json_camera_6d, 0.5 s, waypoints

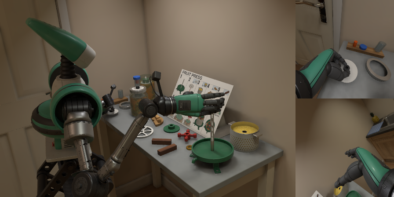R 201 -12 1105, 61 -19 77, 79 10 -60, 96, tips 15 -12 123, 21 106 124, 4 106 125, -13 107 122, -28 104 102. L -237 72 2021, 38 43 82, 88 10 -46, 9, tips 15 -29 124, 15 -61 125, 7 -43 72, -10 -40 65, -21 -40 58. Base. Camera 820, -8 -93 -36
{"right": {"position": [0.201, -0.012, 1.105], "rotation": [-0.043, -0.976, -0.213, 0.794, 0.096, -0.601], "gripper": 0.096, "thumb": [0.015, -0.012, 0.123], "index": [0.021, 0.106, 0.124], "middle": [0.004, 0.106, 0.125], "ring": [-0.013, 0.107, 0.122], "little": [-0.028, 0.104, 0.102]}, "left": {"position": [-0.237, 0.072, 2.021], "rotation": [0.279, -0.899, 0.337, 0.882, 0.101, -0.461], "gripper": 0.009, "thumb": [0.015, -0.029, 0.124], "index": [0.015, -0.061, 0.125], "middle": [0.007, -0.043, 0.072], "ring": [-0.010, -0.040, 0.065], "little": [-0.021, -0.040, 0.058]}, "base": [0.000, 0.000, 0.000]}

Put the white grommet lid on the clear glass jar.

{"right": {"position": [0.201, -0.012, 1.105], "rotation": [-0.043, -0.976, -0.213, 0.793, 0.096, -0.601], "gripper": 0.096, "thumb": [0.015, -0.012, 0.123], "index": [0.021, 0.106, 0.124], "middle": [0.004, 0.106, 0.125], "ring": [-0.013, 0.107, 0.122], "little": [-0.028, 0.104, 0.102]}, "left": {"position": [-0.198, -0.015, 2.023], "rotation": [0.400, -0.878, 0.264, 0.779, 0.173, -0.603], "gripper": 0.000, "thumb": [0.016, -0.036, 0.123], "index": [0.016, -0.056, 0.124], "middle": [0.007, -0.043, 0.067], "ring": [-0.010, -0.040, 0.059], "little": [-0.021, -0.040, 0.054]}, "base": [0.000, 0.000, 0.000]}
